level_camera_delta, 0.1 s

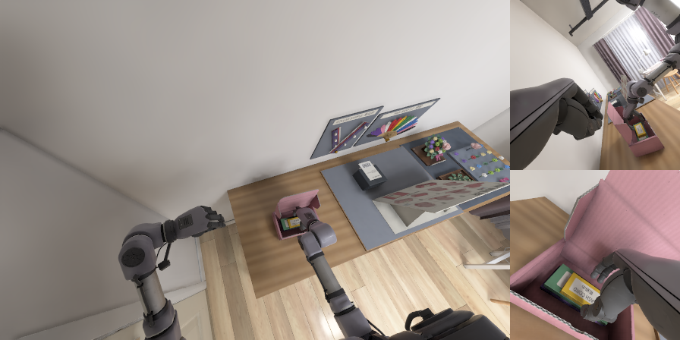R 219 874 198, 0 100 0, -24 0 97, 52, tips 15 13 125, 23 80 126, 5 80 125, -11 41 64, -27 38 58. L -117 589 120, 58 79 20, -72 62 -32, 0, tips 15 -43 122, 21 -52 126, 5 -49 125, -12 -41 60, -27 -39 55. Base. Camera 1722, 0 87 49, 100 0 0

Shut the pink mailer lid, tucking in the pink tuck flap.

R531476479500500500499t500500500i500500500m500500500r500499501l500500500 L500500500t499499500i500502499m500501499r500500500l500501499 B500500500
